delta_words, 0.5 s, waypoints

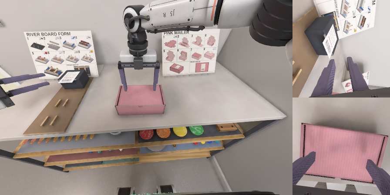R -29 304 360, 0 100 0, 100 0 3, 126. L -476 265 373, 45 26 85, 3 -96 28, 30. Base. Camera 421, 0 72 70, 100 0 0

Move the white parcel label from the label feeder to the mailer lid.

R down 1 L left 17 away 5 tipaway 1 ccw 2 tipright 3 B500500500
